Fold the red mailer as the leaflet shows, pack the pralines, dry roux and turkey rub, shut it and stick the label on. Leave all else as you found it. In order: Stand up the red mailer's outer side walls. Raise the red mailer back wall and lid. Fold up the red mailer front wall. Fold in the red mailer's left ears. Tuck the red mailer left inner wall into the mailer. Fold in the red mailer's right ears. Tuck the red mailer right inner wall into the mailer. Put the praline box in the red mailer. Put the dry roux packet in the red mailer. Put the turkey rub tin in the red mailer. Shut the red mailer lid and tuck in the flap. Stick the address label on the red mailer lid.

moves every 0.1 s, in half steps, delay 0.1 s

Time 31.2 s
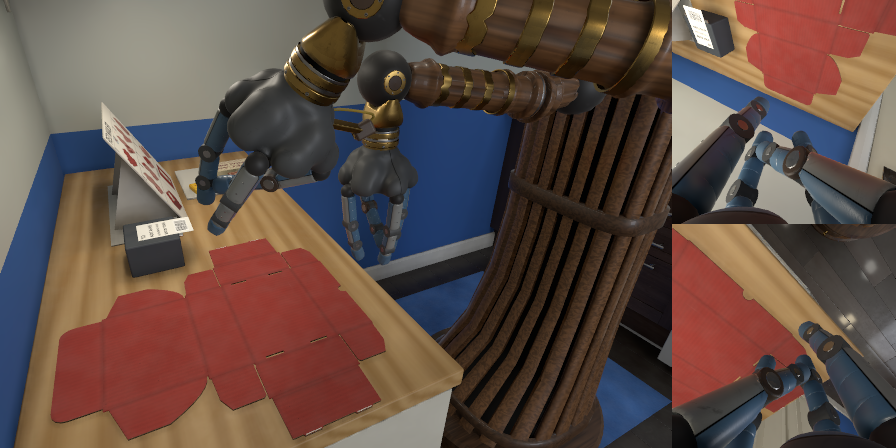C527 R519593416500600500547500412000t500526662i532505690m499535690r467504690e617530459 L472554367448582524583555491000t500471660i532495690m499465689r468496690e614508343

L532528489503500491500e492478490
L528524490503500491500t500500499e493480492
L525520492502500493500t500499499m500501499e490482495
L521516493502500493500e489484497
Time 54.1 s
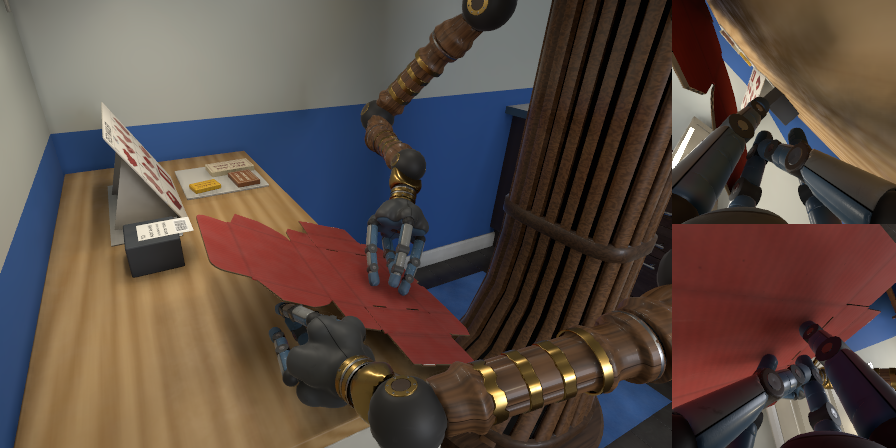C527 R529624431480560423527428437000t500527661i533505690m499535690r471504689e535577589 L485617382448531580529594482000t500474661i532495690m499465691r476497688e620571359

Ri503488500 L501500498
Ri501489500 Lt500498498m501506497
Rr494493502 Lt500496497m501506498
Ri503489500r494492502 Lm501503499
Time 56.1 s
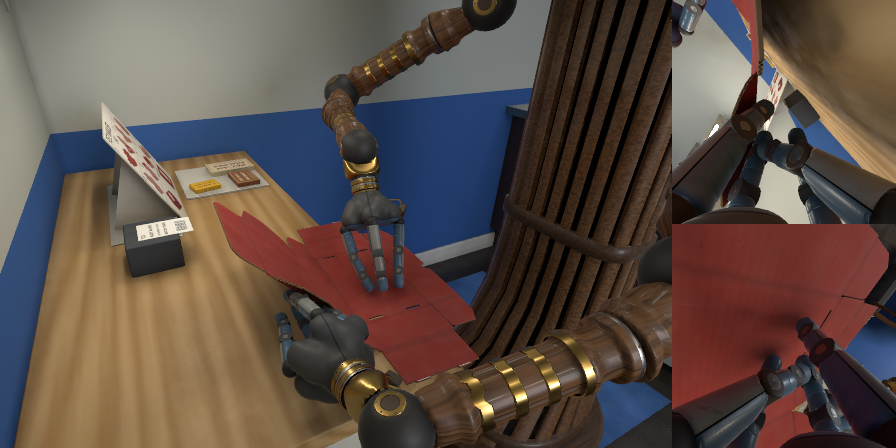C527 R525622430518580443493443418000t500527661i531501690m499535690r475508688e507556574 L488613387456519588521597489000t500473661i525497688m499466690r476497688e615572361

R510522498503510499500i505503501r485480503 L537488546498526499500i507496501m500500499e470478493
R511522497503516499500i505501501r483479503 L539494541490524497500t500499498i510497502m500496500e475478491
R514524496502522501500i505501501r482479503 L534502538487520495500t500499499m500494501e480480494
R513524493501526503500r481478503 L531510536484518496500i511500503m500493501e482484495
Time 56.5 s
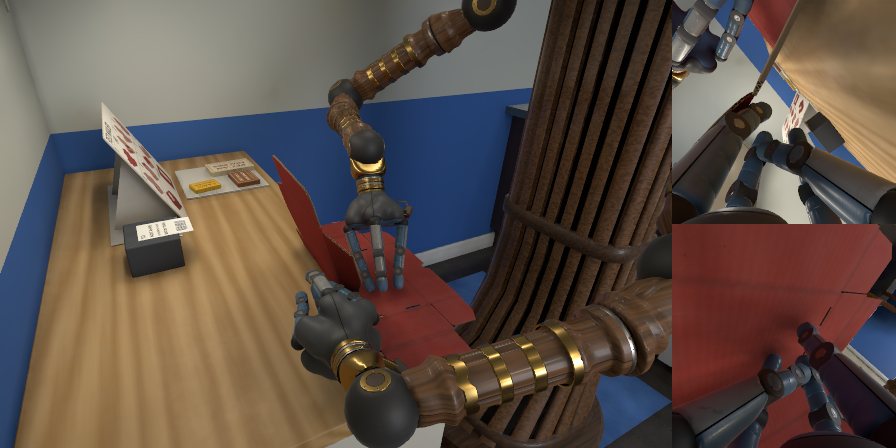C527 R526622429510579440487441420000t500527661i529505690m499535690r476507688e510559575 L495610396472522594519597483000t500472659i527493688m499464689r476497688e613570360

R513524493501526503500i503500500r479477503 L526520536484516496500i508501502m500502500e481486497
R511526492501526503500i503500500r478477503 L524518531480512499500t500498499i508501502m500502500e491486491
R508526493501526503500r477477502 L524510524476510503500i506502501m500503500
R508526493501526503500r477476502 L524502519471508507500t500499500m500505499
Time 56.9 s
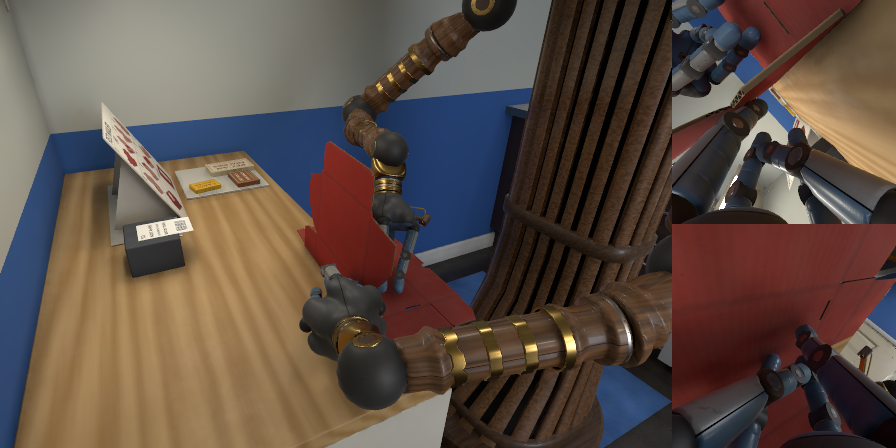C527 R527623428494577437475438426000t500527661i526505689m499535690r474506689e520571576 L501614403483535592518593468000t500471659i532492690m499463690r476497688e615568358

R506528492501526503500i506500501r476476502 L522498518468508510500i506503501m500503500
R502528492499526502500r475475502 L524498515466506509500t500499499i505503501
R502528492499526502500r474475502 L528502515465500502500t500500499m500502500
R501526494500522500500r474475501 L534510518468492497500t500499499i504503501m500502500e527478471
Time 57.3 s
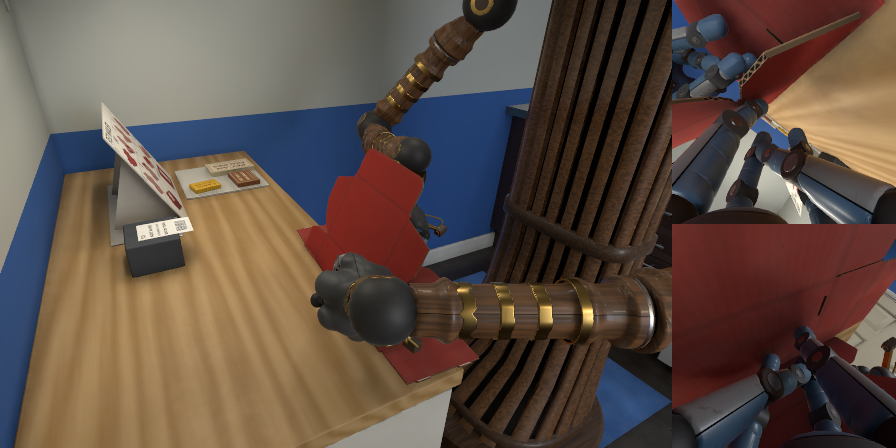C527 R528623426477574437465433434000t500527661i525505688m499535690r473506689e532582574 L506614406485556582511583445000t500471659i532493689m499463690r476497688e621566353

R497526496502514496500r473474501 L535516519470488493500
Rr473474500 L532520517476490494500t500499499i508503502
R495524502505502496500m500497500r473473500 L520518513484492496500t500499499i513505504
Rm499496500r476473500 L511516510492496498500i519507506
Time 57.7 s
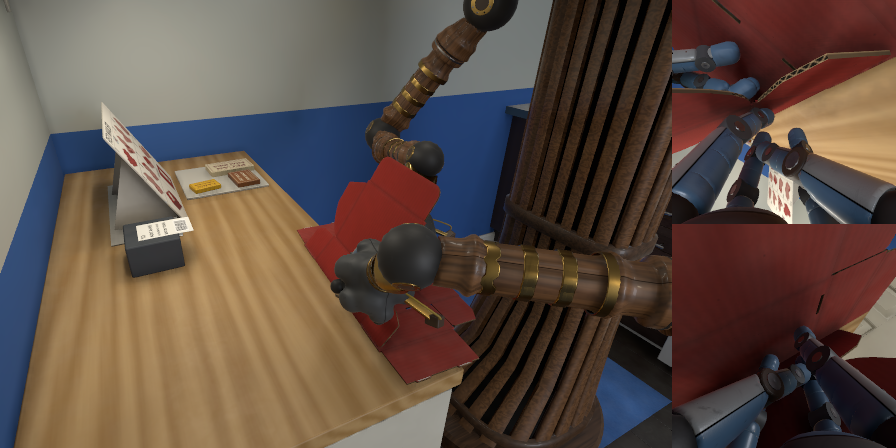C527 R528623425470573438462432438000t500527661i524505688m500535690r470506689e538587572 L512616408481571567519570431000t500471660i519490685m499462690r476497688e629562347

Rr473472500 Li520508506m500503500
Rm499493498r478472501 Li518509505
Rt500501499m500493498 Li521510506m500505499
Rr480472503 Li522511506m500505499
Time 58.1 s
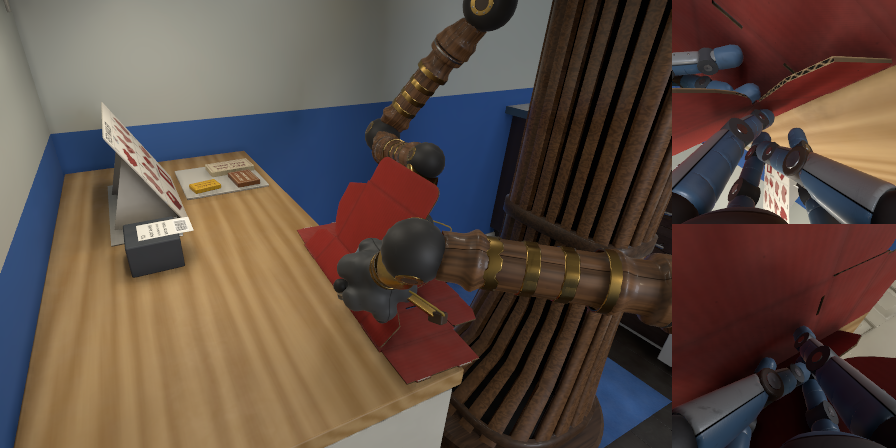C527 R528624425470572438462431438000t500526662i524505688m499535690r467505686e538587571 L512617409481573566520569430000t500472660i519490685m499462691r476497688e630561346

R494520503t500501499m500496498r480471503 Li525512506
Rt500500499r480470503 Li528513506m500505499
Rt500503497r480470503 Li531514506
Rt500504496 Li533514506
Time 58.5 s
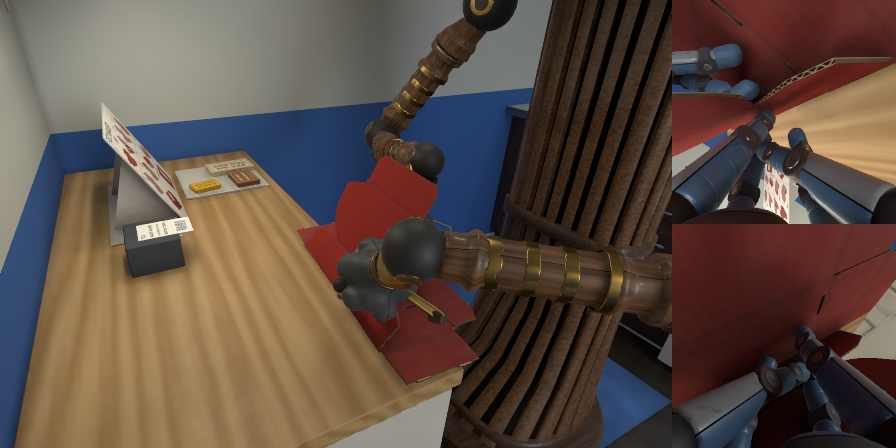C527 R528624425470573438462431438000t500526662i524505688m499531689r468505687e538587571 L512617409480573566520569430000t500472660i517490686m499463691r476497688e630561346

R495522502t500505494m499499499r479469503 Li535515506
Rt500504495m499499500r479469503 Lt500499499i536516506m500504499
Rt500504495m499500500r474468502 Li538517506
R495524502503502490500t500501499m499501500r478468502 Li539518506
R493524501m499500499 Li541518506m500503499
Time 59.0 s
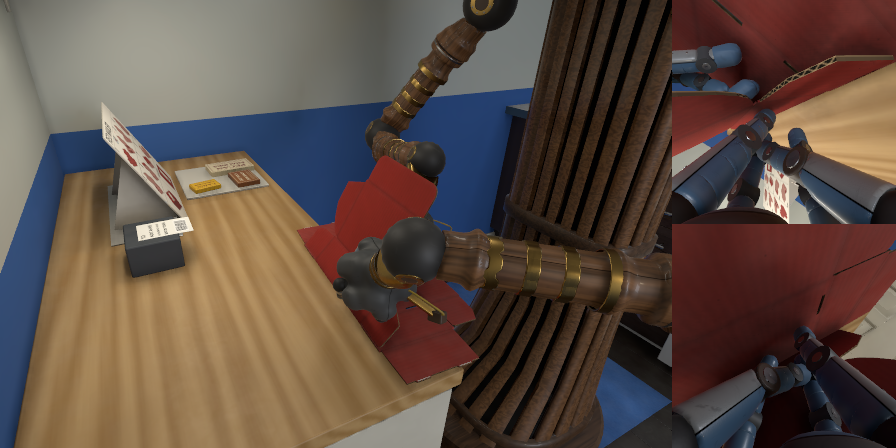C527 R528623425469573439463431438000t500527660i524505688m500532689r470505689e538587571 L512616409480572566520569430000t500472660i518491686m499463690r476497688e630562346

Rm498500500r478467501 L507514508i542519505
Rt500501498m498502500 Li540519505m500502499
Rm498503501r477466501 Li538519505m500501499
Rt500501499m498502500r476466501 Lt500500499i537520504
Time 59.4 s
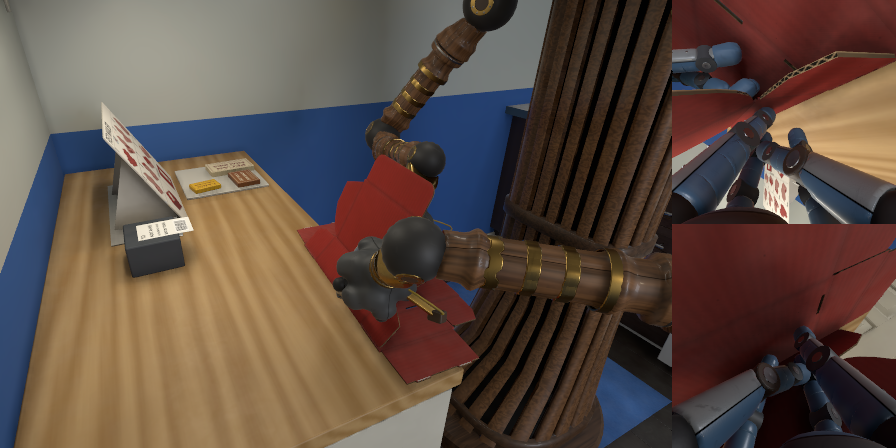C527 R528623425469573438462431438000t500526660i524505688m500532689r470505689e538588571 L512616409480572566520569431000t500472660i520492687m499464690r476497688e630562347

Rt500502498 Lt500500499i536520504
Rt500501499r475465500 Li535520504
Rt500502498m498503501r474465500 L503512504503504499500t500498499i534520503m500502500
Rt500501499m498504501 L496506498511506501500t500499500i533520503
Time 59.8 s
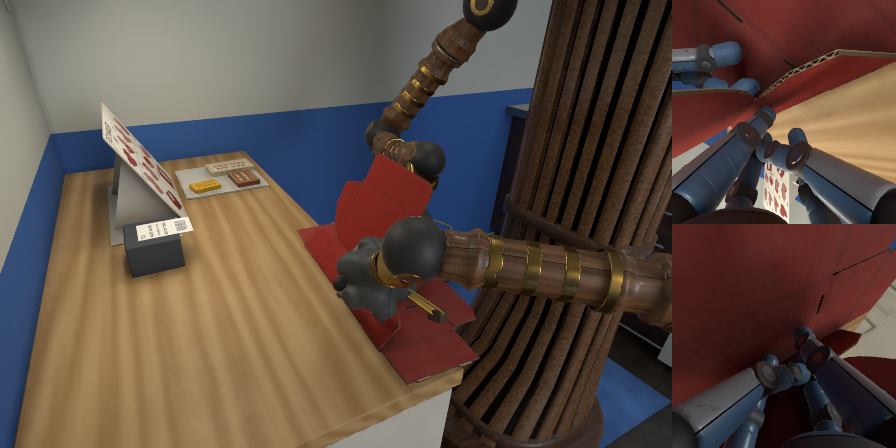C527 R528623425469573438462431438000t500526660i524505688m499531688r471505689e538588571 L512616409480572566520569431000t500472659i520493687m499464689r476497688e630562347

Rt500502498r474464500 L486500493518508505500t500497498i529520502
Rt500501499m498502501r474464500 L476496485526510507500t500499499i532517504
Rt500502498r473464500 L472496481532510508500
Rt500501499m499500501 L474504484536508510500i522513503m500502500
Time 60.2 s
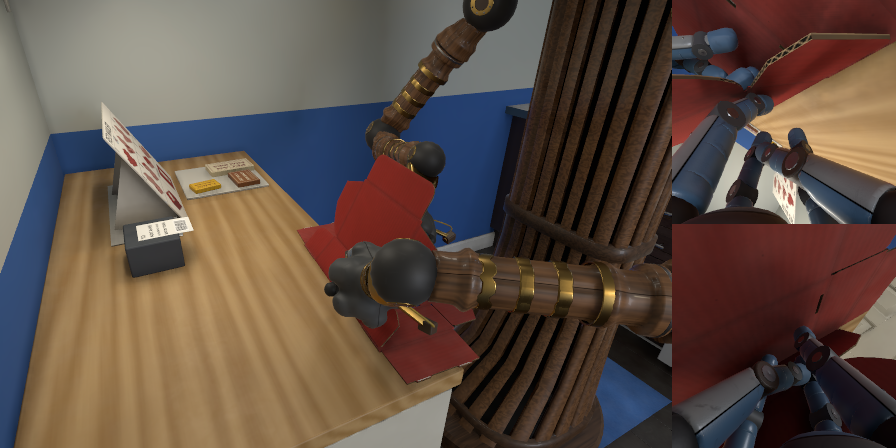C527 R529623425470572438462431438000t500526660i524505688m499534689r470504689e538588571 L508614407481562576515579440000t500471659i534503687m499463690r476497688e627565350

Rt500502498m499496500 L474508484536504510500i515505502e448514534
Rt500502499m499494499r472465499 L471512482532500508500i509508501
Rm500495498 L463514476528496506500i505505500
Rm501499499r471465499 L458516469524492506500i501496501
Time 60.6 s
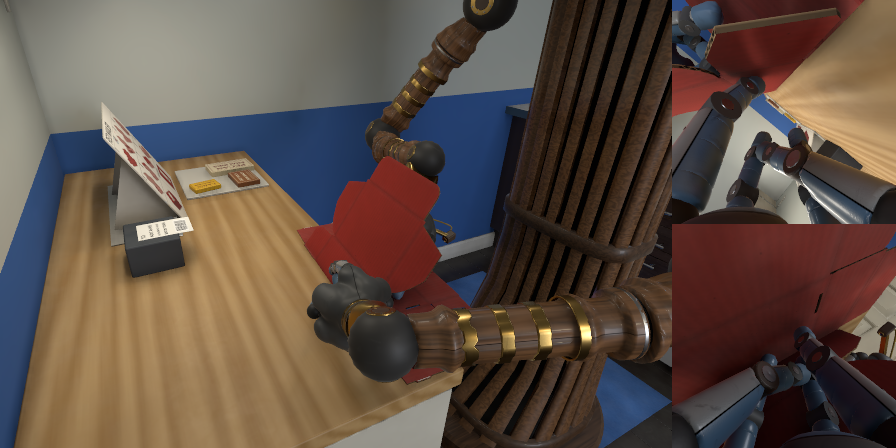C527 R528623425470573438462431438000t500526660i524505688m498536691r470504690e538587571 L502614404481539590508592461000t500471659i552510691m499463690r476497688e618568356

Rm501499499r470465499 L467512455514486503500i495492501
Rm501500499 L491504441505480496500i491490500
Rt500501499m501500499 L515498424498478487500i491491500e525488475
Rt500501499r469465499 L535500412495478479500i492493500e537482465
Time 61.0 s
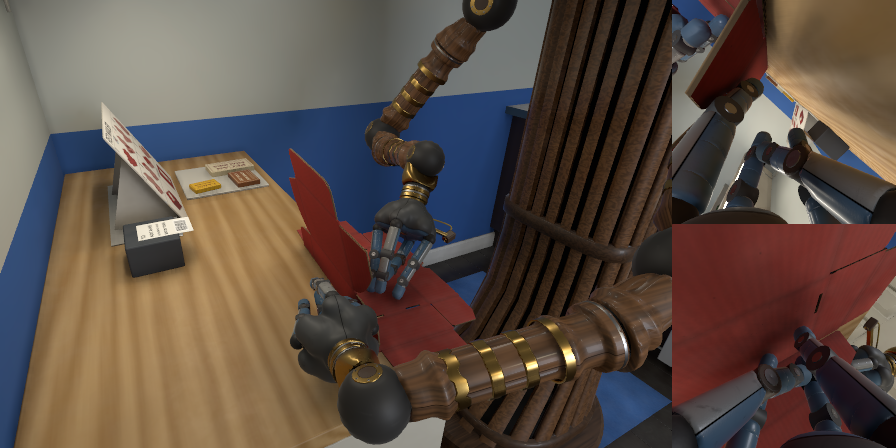C527 R528623425470573438462432438000t500528659i524505688m499535690r471504690e538587571 L495616396474528592509596473000t500471659i551506692m499463690r476497688e613569360

Rt500501499m500499500r469465499 L534502427497482480500i492493499e526482473
Rt500501499r468465499 L518504466i488496498e501488489
hold
Rt500501499r468465499 Li494499499
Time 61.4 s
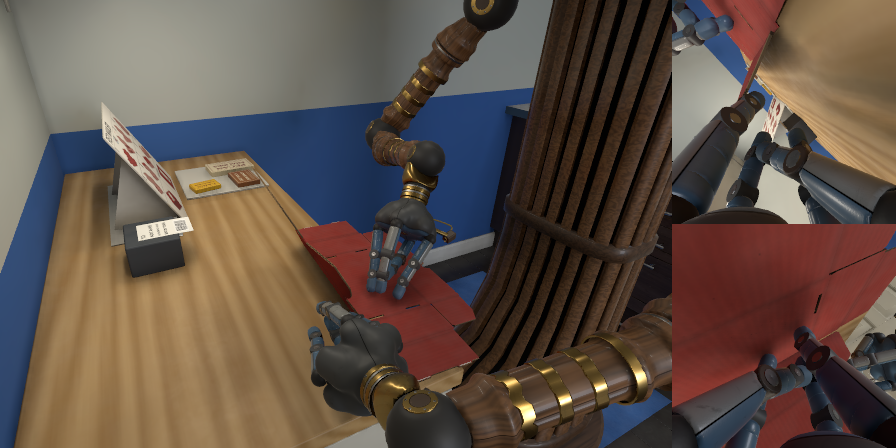C527 R529623425470573438462432438000t500528659i524505688m499536689r470504690e538587571 L501616380466534587525593473000t500471659i538496691m499463690r476497688e622567354

Rt500502499r467465498
hold
R494524503m500498500r468465498 L506500497498498499500
R493508505t500498502r469465498 L527492462496490498500
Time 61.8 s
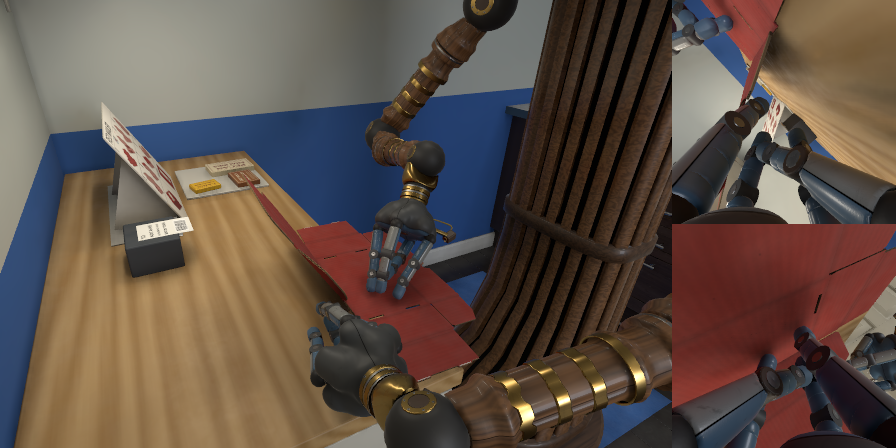C527 R529623425470573438462432438000t500529659i524505688m499536689r469504690e538587571 L501616380466534588524593473000t500471659i532495690m499463690r476497688e621567354

R491490504t500499501r471465498 L550484431493482496500
R493484505507504490500r474469497 L561482440493480496500e576500481
R494486506513506489500t500500501r481474496 L563486470495482497500e579508492
R490490506522508484500t500501499r485484496e476498442 L570490501497486501500e583522510
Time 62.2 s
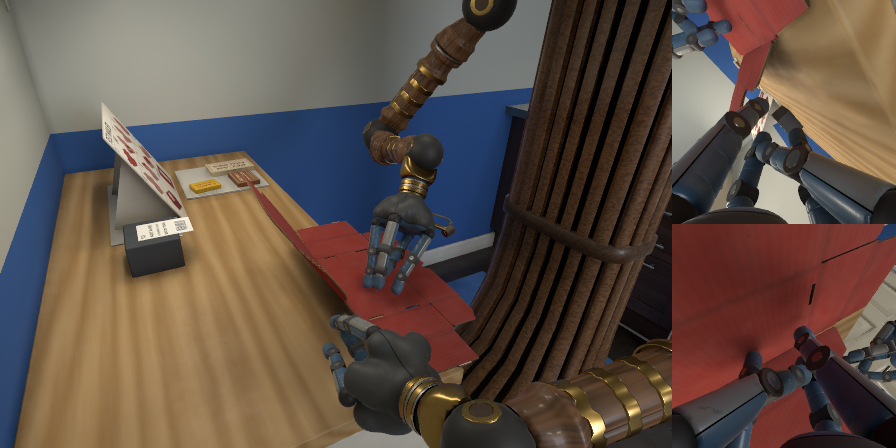C527 R527619425471575440460434437000t500528660i524505688m499536690r457484691e536587569 L509613369457539582530591472000t500471659i532495690m499463690r476497688e636569351

R483494507528510481500t500501499r490493497e469496425 L579492521500490504500e584536529
R480496508530512482500t500502499r491499498 L587494532500494504500e580546546
R483496507526512484500r496504499 L590496536501496503500e575544551
R483494507525510486500r513520503 L589498538503496504500e573534550
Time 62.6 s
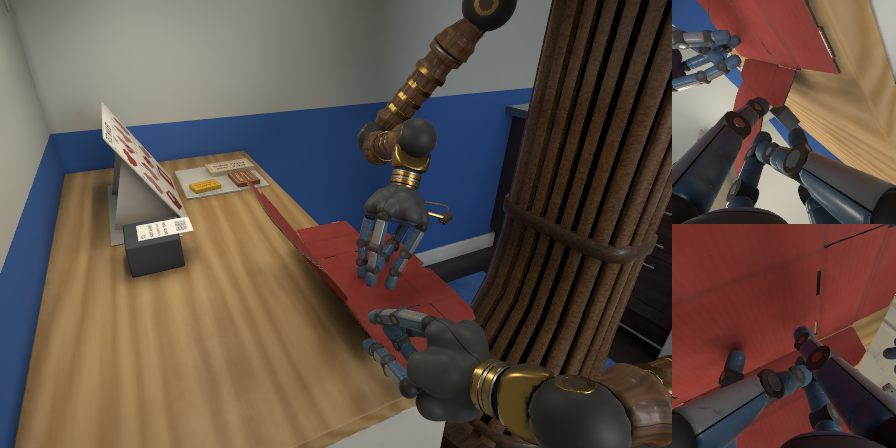C527 R524617426477587457449452429000t500529660i524505688m499536690r446471688e531587556 L525611371449539576531591473000t500471659i532495690m499463690r476497688e659577358

R481494506525508486500r516522503 L588500539503496504500e574518539
R482494504525508486500r521523500 L590502540503498504500e584490517
R482496504528510485500r512512499 L596504541503498504500e597464497
R485500503525510486500r509508499e451454443 L603506545503500506500e602448491
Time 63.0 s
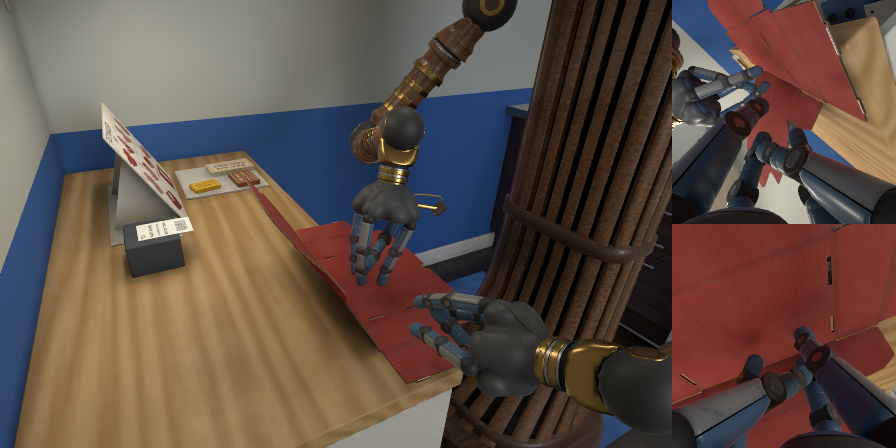C527 R520616428485596476440472425000t500529659i524505688m499536690r459495691e525583544 L544610380444537574529593476000t500471659i532495690m499463690r476497688e681582369

R493516501516506491500e456458468 L605512549506504510500e593442490
R496528503508502497500e478478486 L600518550510506512500e578434480
R500532504e497498496 L591524550510508512500e558420458
R503530504500500500500e504504502 L583528548507508513500e539416448
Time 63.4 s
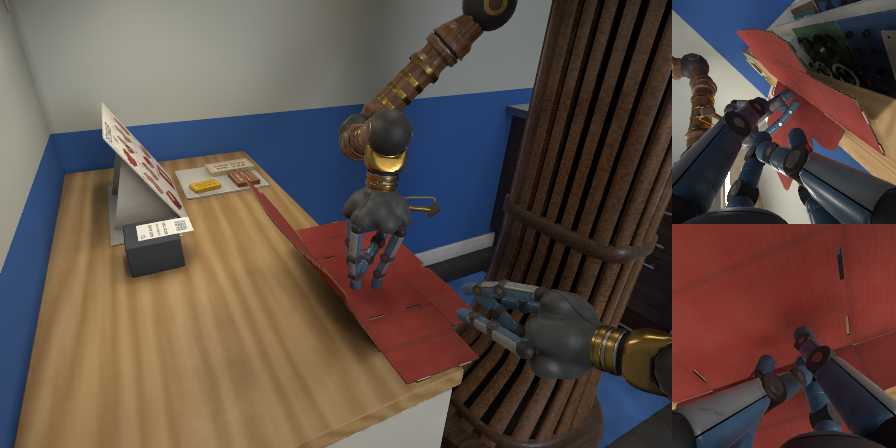C527 R518619428491599490435487425000t500529659i524505688m499536690r468503690e518577536 L565611390441530575522595480000t500471659i532495690m499463690r476497688e706570370

R501524503 L575534546507506513500e521434457
R501518503m500498500 L567540549509506514500e507460470
Rr498500500 L544552557510508512500e486502488
Rm500498500r497500501 L520562565511508510500e469540508
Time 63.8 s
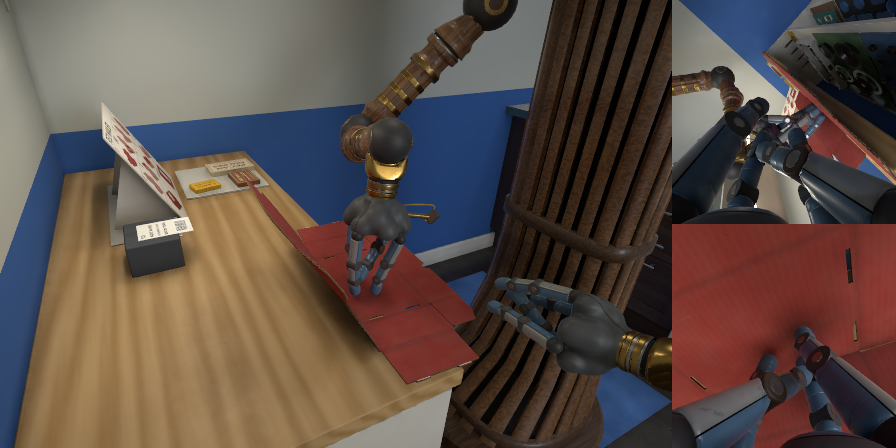C527 R518622429490599491435486426000t500529659i524505688m499537690r470504689e518577537 L582617401441519579512598485000t500471659i532495690m499463690r476497688e715555364

Rm500498500 L499566574511510508500e456564520
Rr496500501 L488566582512510507500e448570527
Rm500497499 L479552582511506506500e450560521
Rm500496499r495500501 L474534575506502505500e458542512
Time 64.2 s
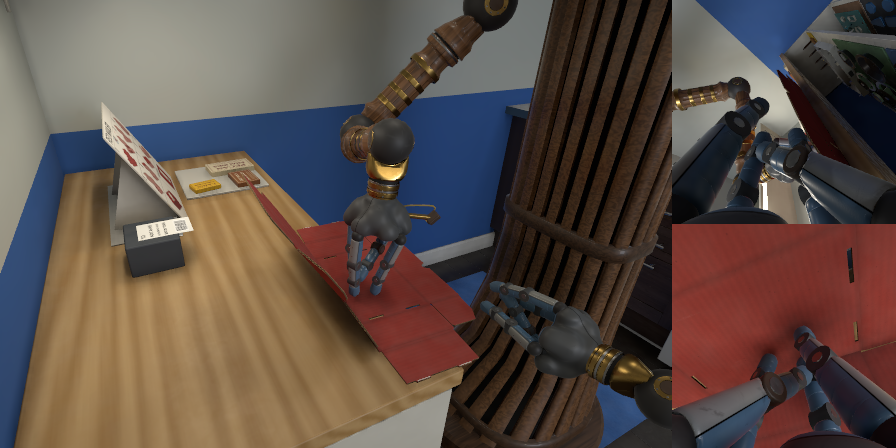C527 R518622429489599491435486425000t500529660i524505688m499538691r471503689e518577536 L583630417445507583504600494000t500471659i532495690m499463690r476497688e708567369

Rt500500499r494500501 L466518561505496503500e467534512
Rm500498500 L458506550504492502500e470524509
Rr493500502 L448504538502490501500e464518495
Rr495500501 L440504527502488501500e461522497
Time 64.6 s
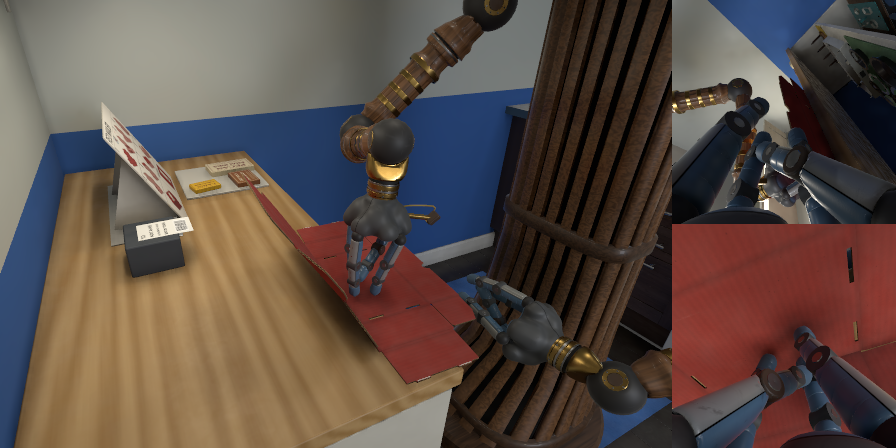C527 R518622429489599491435486425000t500528659i524505688m499537690r470503689e518577536 L575635431443501582500600499000t500471659i532495690m499463690r476497688e702575373

Rt500503498m500495499r494500502 L457502518
Rr493500502 L486500506500496500500
Rt500504497r492501502 L500502500
Rt500501499
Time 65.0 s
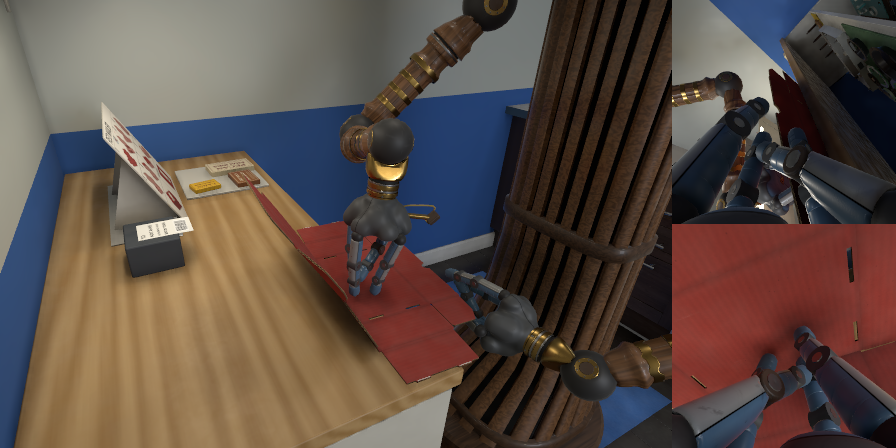C527 R518622429489599491435486425000t500529660i524505688m499537691r471503689e518577536 L566635435439500579500600500000t500471659i532495690m499463690r476497688e697578374

Rr491501502
Rt500500499m500496499
hold
Rt500500499r490500501 L499502502
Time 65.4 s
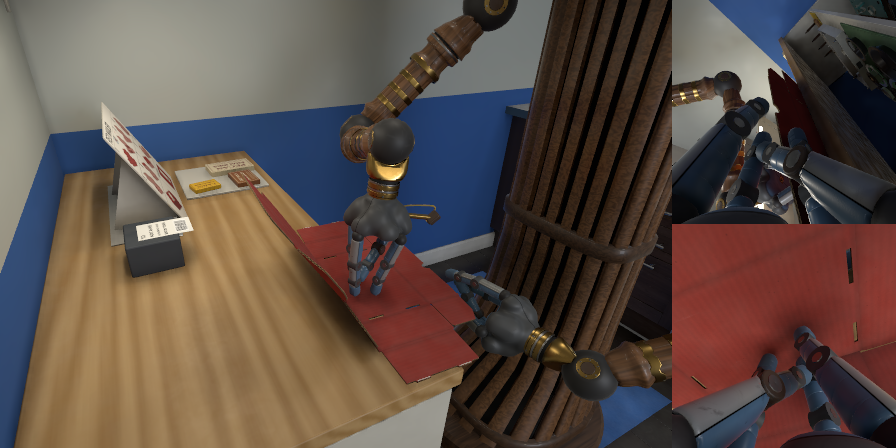C527 R518622429489599491435486425000t500528660i524505688m499537690r471504690e518577536 L566635434439500579500600500000t500471659i532495690m499463690r476497688e698578374

Rm500498499r489500501
hold
Ri507500501r488500501 L502502501
Ri508500501r487500501
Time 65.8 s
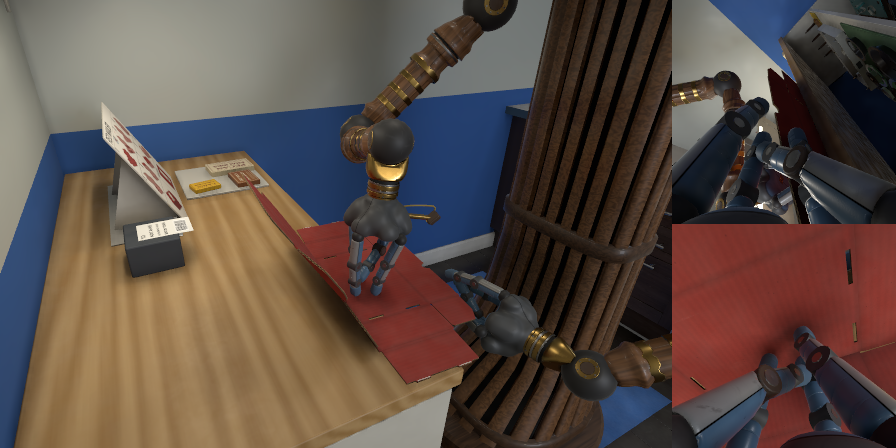C527 R518622428490599491435486425000t500528660i524505688m499535690r471504689e518577536 L566635434439500579500600500000t500471659i532495690m499463690r476497688e697578374

Ri509500501r486500501 L502494501
Ri510500501r486500501 L499474502
Rt500501500i511500501r485500501 L497456501
Rt500502499i512500501m500498500r485500500 L495454497e499480472
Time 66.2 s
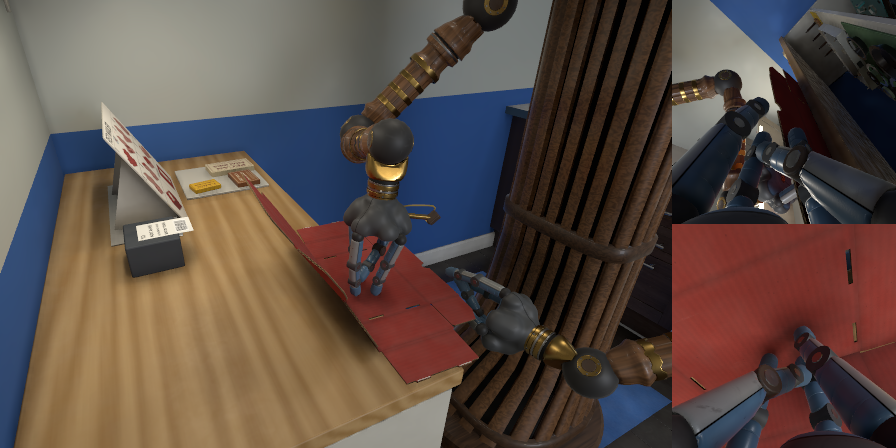C527 R518622428490599491435486425000t500528659i524505688m499535690r471504689e518577536 L566632435439500579500600500000t500471659i532495690m499463690r476497688e698577373

Rr485500500 L488456496498500499500r491498501
Rt500501499i511500501r486500501 L479456493496500498500r490495501
Rt500501499i513500502m500498500r480500503 L472458490491500495500r488494501
Ri515500503r489500503 L463464485485504490500r487493501
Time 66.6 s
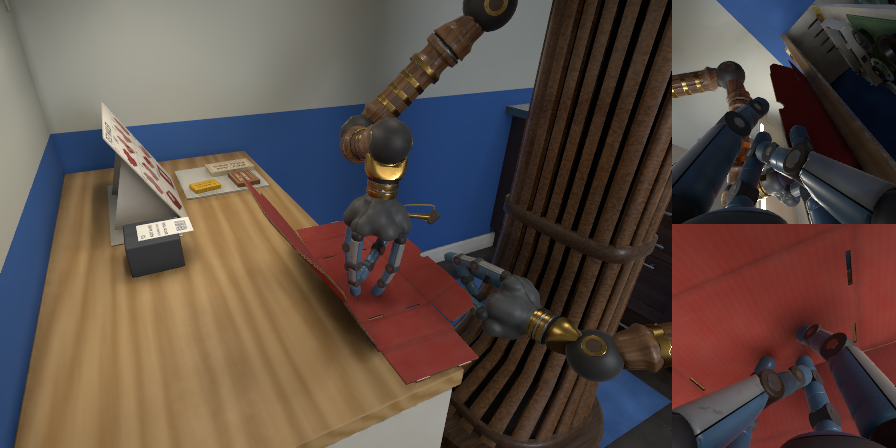C527 R518622428491599490435486425000t500529660i527506687m499536690r467504687e518577537 L564623433439502579501600499000t500471659i532495690m499463690r477501688e699573368

Ri517498504r491498503 L459472483478506486500r487493501e436438407
Ri509497503m500496499r494496502 L457480482474506484500r489494501
Rr495495502 L459486483474504482500r495494500e415424408
Ri506496503r495494502 L465494486472502481500r494496500e407414410
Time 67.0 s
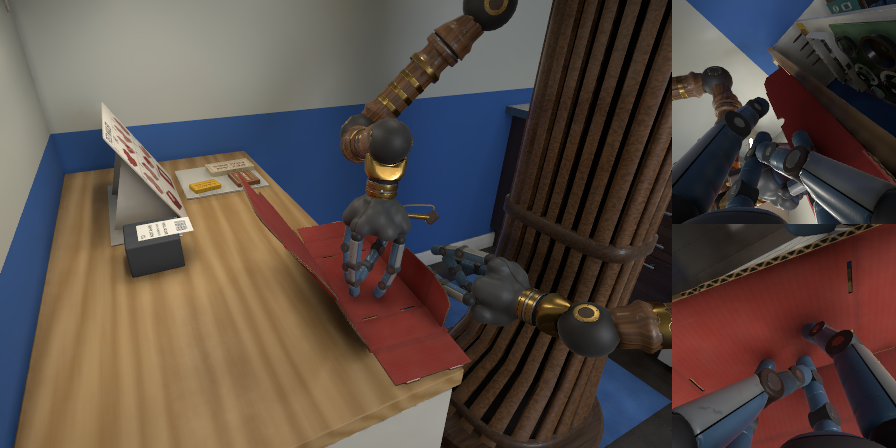C527 R518622428490599490435486425000t500528660i534508688m499537690r463507688e519577537 L556617429442519580511598485000t500471659i532495690m499463690r468496689e689560351

Rm500498500r496494502 L468500488469502481500r495497501e387396409
Ri511495503r496493502 L466506487467504481500r494499502e366384416
Ri507495502r497492502 L465508489470504480500r493500502e351378431
Rt500501499i505494501m500495499 L471512491474502482500r495501502e347378451
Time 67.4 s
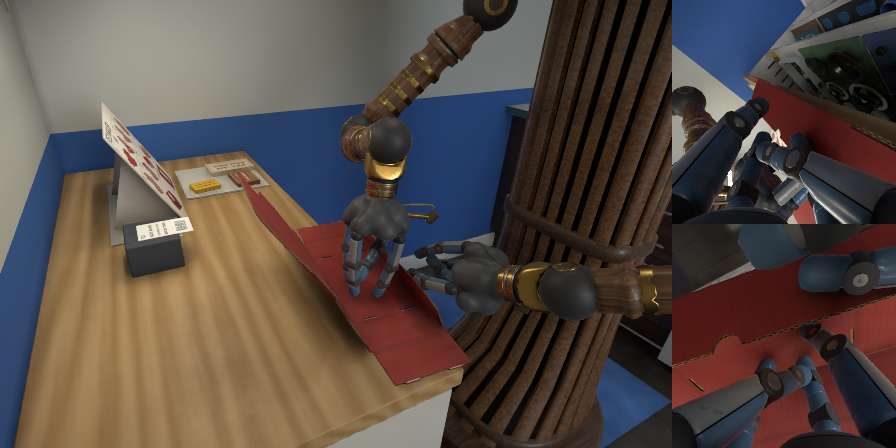C527 R518622428490599490435486426000t500528660i532507689m499537691r464507689e519577537 L548617426449544574525590464000t500471659i532495690m499463690r469493688e668538332

R505518503r494492502 L478514495480502487500r493502502e366402475
Rr497491501 L488512496r492503503
Rt500501499i506495502r497491501 L496508498496500498500r493504503
Ri507495502r498491501 Lr491505503
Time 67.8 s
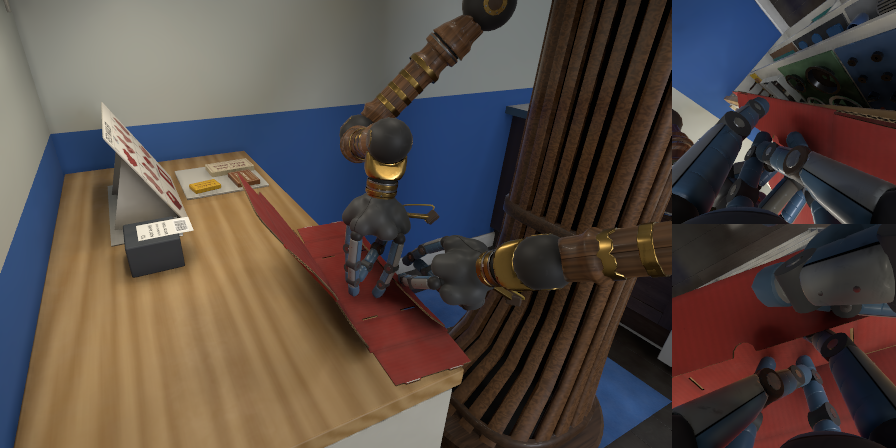C527 R518622428490599490435486426000t500528660i533506689m499537691r466506690e518577537 L544619424455558568532581452000t500471659i532495690m499463690r474491687e644518325

Ri506494502 L500508500498500499500r489506503
Ri505494502r498490500 Lr486507504
Rt500500499r501490499 Lr483508505
Rr500489499 Lr482509504
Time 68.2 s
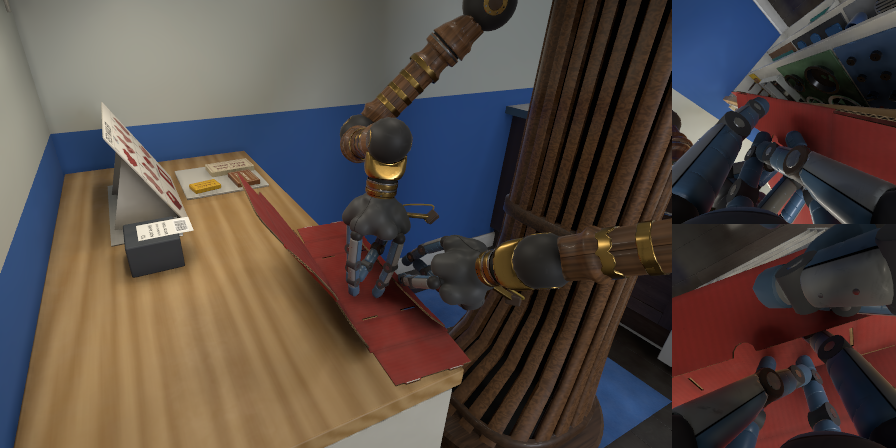C527 R518621428490599489435485426000t500528660i532506690m499537690r466505690e518577537 L544619424455558567532581451000t500471659i532495690m499463690r475492687e643517325

Ri506494501r499489500 Lr484510504
Ri508494501 Lr479511504
Ri506494501r500489500
Ri507495501 Lr477512504
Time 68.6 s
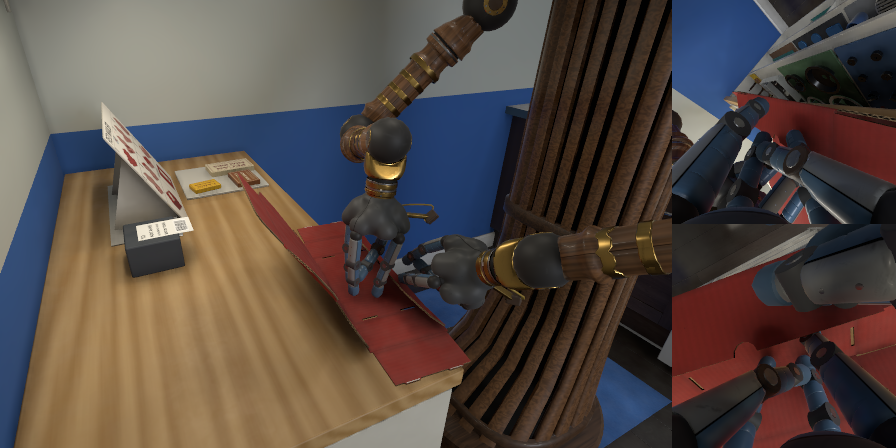C527 R518622428490599490435485426000t500527660i532505690m499536690r466505690e518577537 L544619425455558568531581451000t500471659i532495690m499463690r475493688e644517325

Lr477512503
Rr501488500 L499510497r476513503
Ri508495501 L499510497r476513503
Rr502488500 Lr475514503
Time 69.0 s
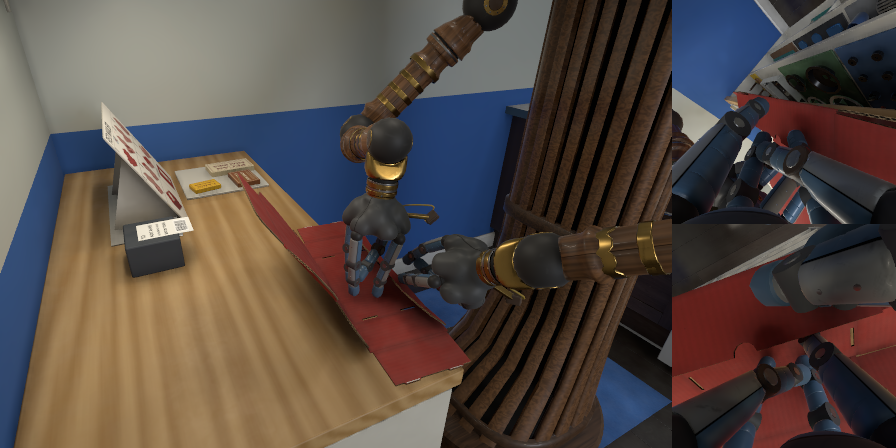C527 R518622428489599490435485425000t500527660i531505690m499536690r466505690e518577537 L544619425455558568531581451000t500471659i532495690m499463690r474494689e644518325

Lr474514503
Ri509496500r502487499 Lr474514502
Rr501487500 Lr473514502
Ri509496500r501490499 Lr473515502
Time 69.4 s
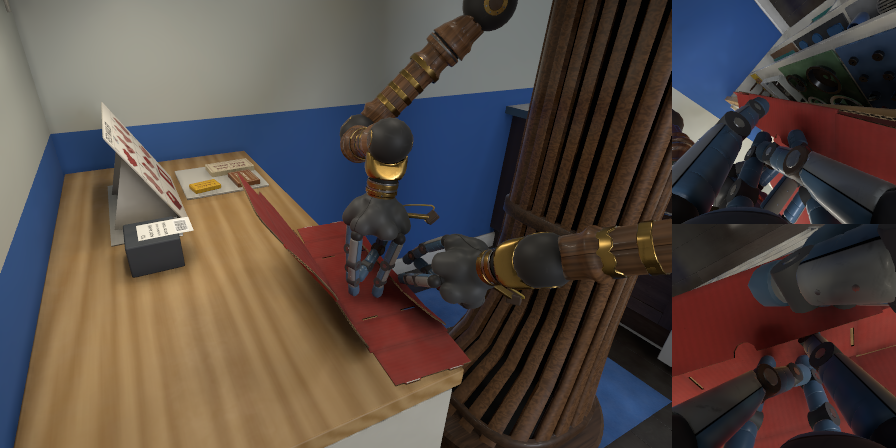C527 R518621428489599490435485425000t500527660i532505690m499536690r467502690e518577537 L544618425455558568531581451000t500471659i532495690m499463690r473494689e644518325

Rt500502499i507496499r500492500 Lr473515503
Ri507496499r500493499 Lr469515504
Rt500501499i506496500r497493500 Lr467515504
Ri509495502r496494500 L499512493501498498500r475515505
